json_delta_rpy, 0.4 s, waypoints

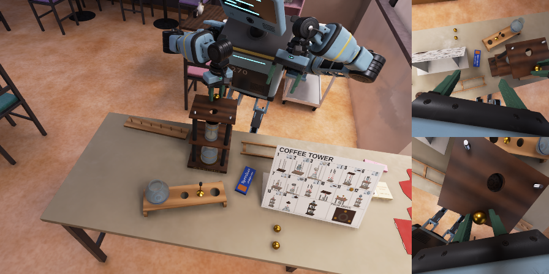R 498 -40 363, 0 1 -100, 81 -59 -1, 38. L 451 198 471, 43 -6 -90, -16 -99 -1, 87. Base. Camera 1260 225 993, -62 -24 -74, -41 91 5

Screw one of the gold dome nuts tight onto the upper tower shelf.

{"right": {"position": {"x": 0.0, "y": 0.1, "z": 0.0}, "rotation": {"roll": -0.4, "pitch": -0.2, "yaw": -27.4}, "grip": 0.21}, "left": {"position": {"x": 0.2, "y": -0.1, "z": -0.2}}}
